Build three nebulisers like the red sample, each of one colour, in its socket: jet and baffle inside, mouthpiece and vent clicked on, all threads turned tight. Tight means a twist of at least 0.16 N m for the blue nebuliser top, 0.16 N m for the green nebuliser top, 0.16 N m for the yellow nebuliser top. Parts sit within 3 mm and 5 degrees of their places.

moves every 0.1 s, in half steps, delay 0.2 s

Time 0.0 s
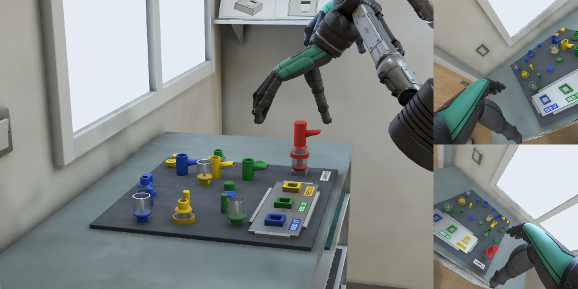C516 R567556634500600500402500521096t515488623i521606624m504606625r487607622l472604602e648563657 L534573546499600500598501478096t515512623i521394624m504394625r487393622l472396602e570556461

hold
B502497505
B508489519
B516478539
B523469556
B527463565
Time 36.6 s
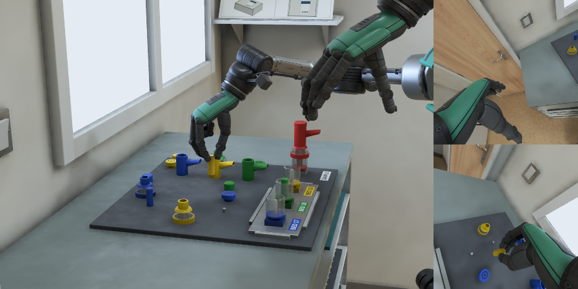C516 R501603599499600500405499468007t515534624i524557625m507556626r490540561l479540555e583575666 L546554483500600500599500511096t515512623i521394624m504394625r487393622l472396602e614558433

R622492545500494498500r500501498l500501498
R624502547500494498500l500501498
R620510545
R604514539498496498500m500494497r500501499
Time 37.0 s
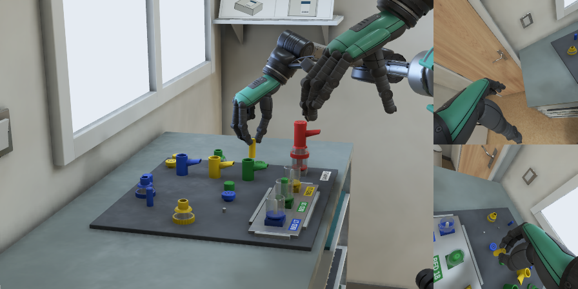C516 R525601608498600500407499464006t515535624i524557625m506555625r490540558l478541552e604571679 L546554482500600500599500511096t515512623i521394624m504394625r487393622l472396602e614558433

R579514529498496498500
R550510517
R523504507500498498500t500511497r499501499
Rt499507498i499497499m499495498
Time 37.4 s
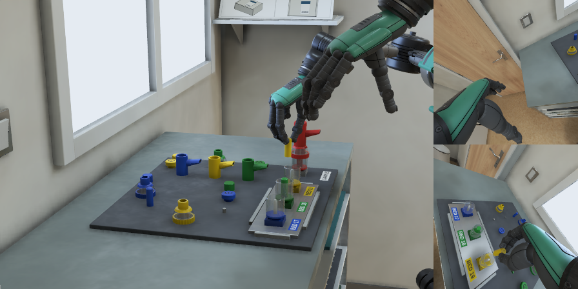C516 R542603615499600500407499463006t515535624i524557625m506556625r490541557l478541551e624566684 L546554482500600500599500511096t515512623i521394624m504394625r487393622l472396602e614558433

Rr499502499
R498500500500500498500
Rt500508498r500501500
hold
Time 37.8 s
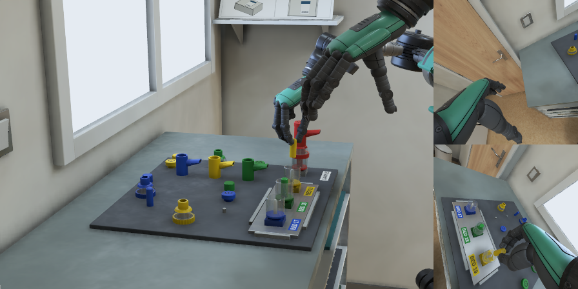C516 R542603615500600500408500462007t515534624i523557625m506556625r490543556l478542551e625566684 L546554482500600500599500511096t515512623i521394624m504394625r487393622l472396602e614558433

R500502500
R500516500504500498500
R498530500506500497500
R498536500506500497500
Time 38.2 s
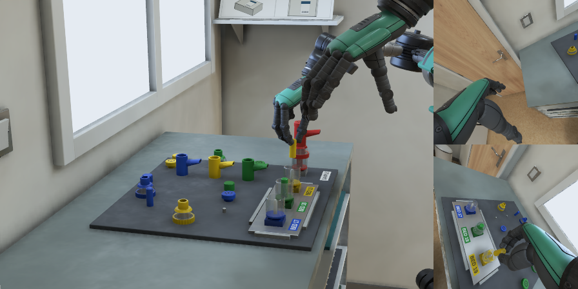C516 R542605615501600502408501462007t515534625i523557625m506556625r490543556l478542551e624566684 L546554482500600500599500511096t515512623i521394624m504394625r487393622l472396602e614558433

R498534500
R500532500
R502530500
R502528500
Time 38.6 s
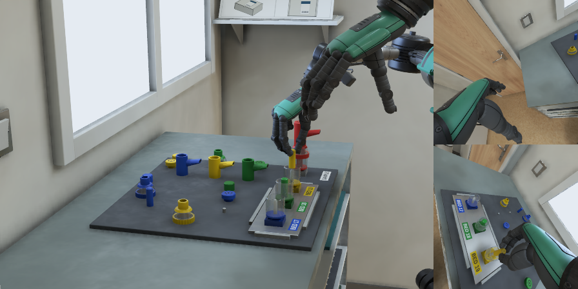C516 R542611615502600504408503462007t515534625i523557625m506556625r490543556l478542551e623567684 L546554482500600500599500511096t515512623i521394624m504394625r487393622l472396602e614558433

R500524500
R500516500
hold
hold
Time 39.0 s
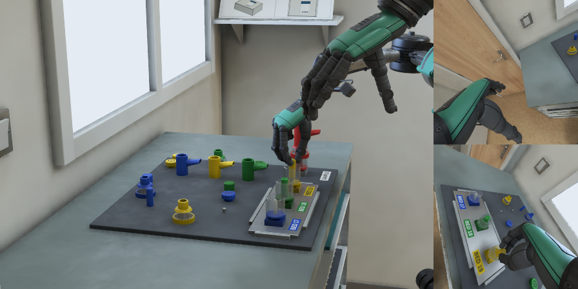C516 R542616615502600504408503462007t515534625i523557625m506556625r490543556l478542551e623567684 L546554482500600500599500511096t515512623i521394624m504394625r487393622l472396602e614558433

hold
Rt500504499i500499500m500497499
R500496500t499500500i500499500m500499500
Rt500499500i500501500m500501500
Rt500498500i500502500m500502500
Rt500498500i500503500m500503500
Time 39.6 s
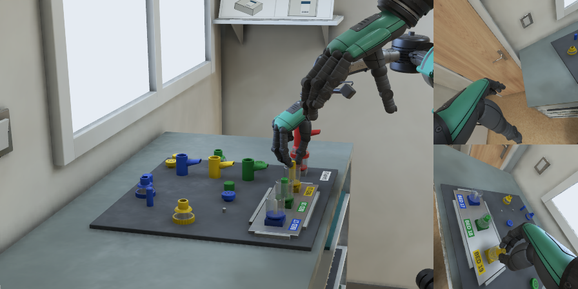C516 R542616615502600504408503462009t514533625i524558625m506557626r490543556l478542551e623567684 L546554482500600500599500511096t515512623i521394624m504394625r487393622l472396602e614558433

Rt500497500i500503500m500503500
Rt500496500i500505500m500507500r500498503l500499501
Rr500497504l501497503
Rt501498500i500503500r500498507l501498505
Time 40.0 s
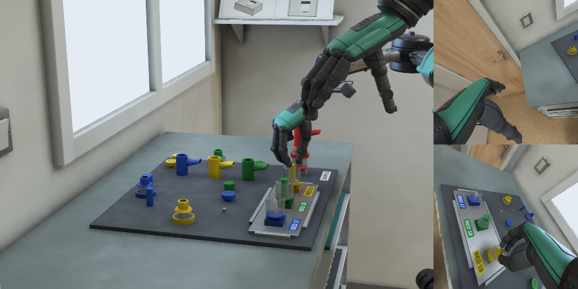C516 R542616615502600504408503462015t514530625i524561625m506560626r490543556l478541551e623567684 L546554482500600500599500511096t515512623i521394624m504394625r487393622l472396602e614558433

hold
Ri500501500r500500504l500500503
hold
R500492500t500498500i500503500m501503500r500500502l500500502
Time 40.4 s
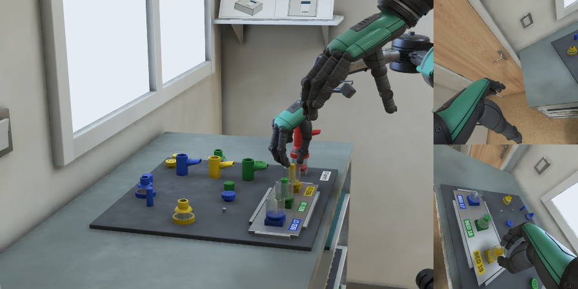C516 R542616615502600504408503462022t515528625i524565625m506565626r490540563l479539556e623567684 L546554482500600500599500511096t515512623i521394624m504394625r487393622l472396602e614558433

R500480500
R468474495500512500500l501500502
R413476483500532502500
R374484473498546502500e359544461
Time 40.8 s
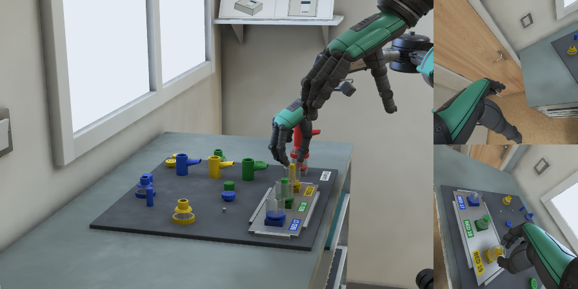C516 R541613615502600504407503464026t515526625i524568625m507568626r490540566l479539559e621568683 L546554483500600500599500511096t515512623i521394624m504394625r487393622l472396602e614558433

R364490469498548502500e361536447
R370492472500546502500
R376494473500546502500
R378496473502548504500
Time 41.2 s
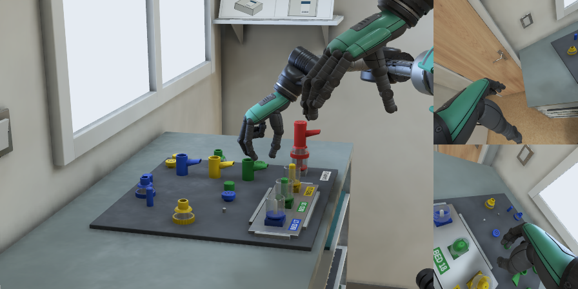C516 R515610609502600501400502494027t515526625i524568625m507568626r490540566l479539559e595575674 L546555483500600500599500511096t515512623i521394624m504394625r487393622l472396602e614557433

R376502473502546504500
R376510475502546504500
R376518475500546504500
R380528475500544504500
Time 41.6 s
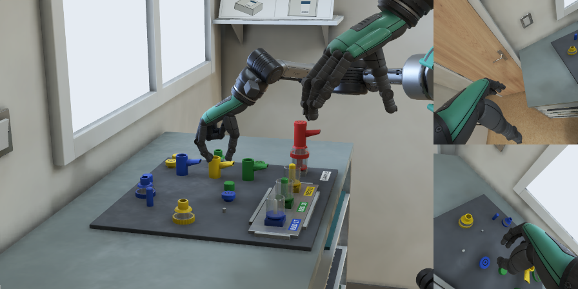C516 R494610604502600501402502522027t515526625i524568625m507568626r490540566l479539559e574578656 L546554482500600500599500511096t515512623i521394624m504394625r487393622l472396602e614557433

R386536476500542504500
R403538482502536504500
R429532486502528504500
R456520493502518504500
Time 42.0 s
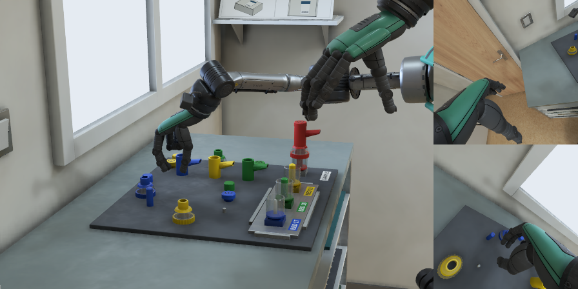C516 R468617599501600499414502552027t515526625i524568625m507568626r490540566l479539559e562577632 L546554482500600500599500511096t515512623i521394624m504394625r487393622l472396602e614557433

R480508498
hold
hold
hold
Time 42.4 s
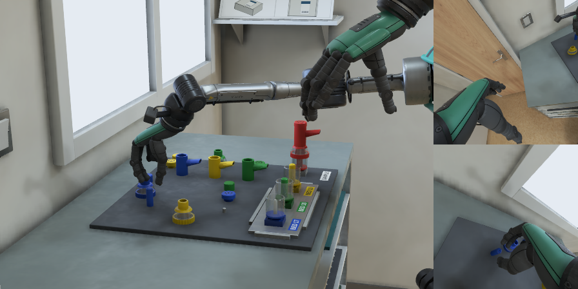C516 R462619598500600500419500558027t515526625i524568625m507568626r490540566l479539559e559576622 L546554482500600500599500511096t515512623i521394624m504394625r487393622l472396602e614557433

hold
hold
R498510500
R496520500t500505500i500497500m500496500
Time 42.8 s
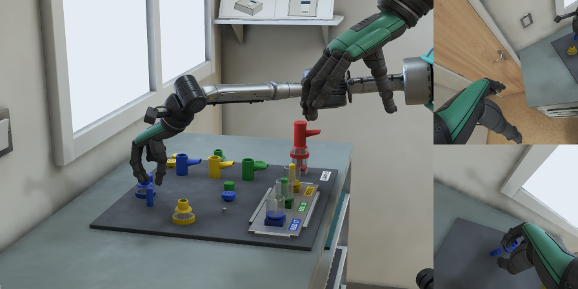C516 R462619598500600500419500558027t515526625i524568625m507568626r490540566l479539559e559576623 L546554482500600500599500511096t515512623i521394624m504394625r487393622l472396602e614557433

R496528500t500507500i500495500m500494500
R498524500i500495500m500494500
R500514500t500506500i500495500m500493500
Rt500505500i500495500m500494500
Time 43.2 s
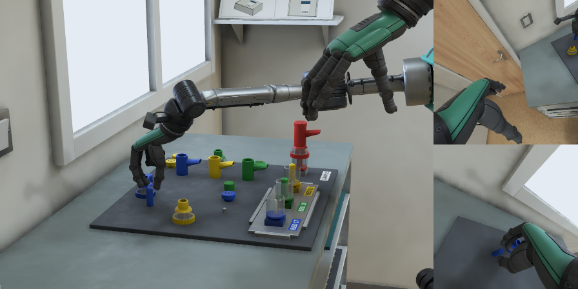C516 R462624598500600500419500558016t515532625i524563625m507563626r490540566l479539560e559578621 L546554482500600500599500511096t515512623i521394624m504394625r487393622l472396602e614558433

Rt500505500i500495500m500493499
Rt500501499i500494500m500498499
R500500500i500496500
Rt500508498i499498499m499496498
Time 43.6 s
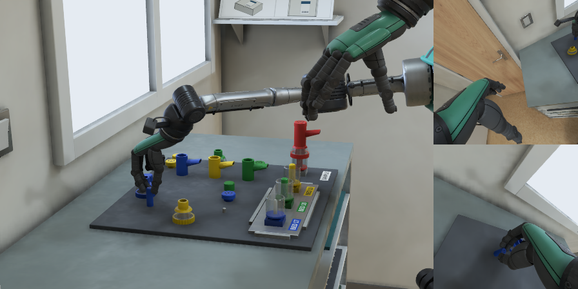C516 R462625598500600500419500558009t515534625i524559626m507558626r490540566l479539559e559578621 L546554482500600500599500511096t515512623i521394624m504394625r487393622l472396602e614557433

Rt501513497i499498499m499494498r500500497l500500498
R500500500i499498498
Ri499496498r500500497l501500497
Rt500509497i499495498r500500497l501501497
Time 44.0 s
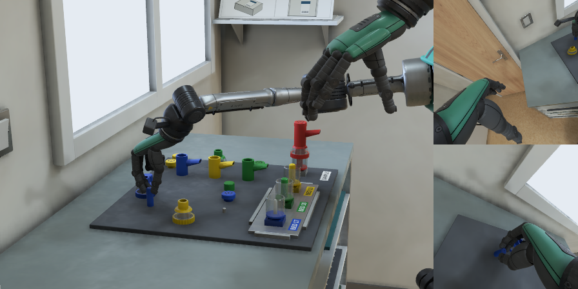C516 R462625598500600500419500558007t515536625i524558626m506558626r490540564l479539558e559578621 L546554482500600500599500511096t515512623i521394624m504394625r487393622l472396602e614557433

Rm500494497
Rr500500497l500500498
Rr500500497l500500498
R502490500
